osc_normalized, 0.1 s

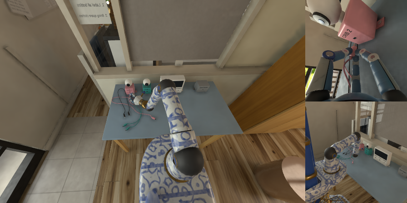R 655 295 32, 71 66 -23, -19 -14 -97, 3, tips 0 -18 146, 5 1 147, -4 1 147. Base. Camera 14 144 786, 60 -5 -80, -9 -100 0

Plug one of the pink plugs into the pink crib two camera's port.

[0.010, 0.013, 0.003, 0.000, 0.000, 0.000, 0.45, 0.000, 0.000, 0.000, 0.000, 0.000, 0.000, 0.000, 0.000, 0.000, 0.000, 0.000, 0.000]
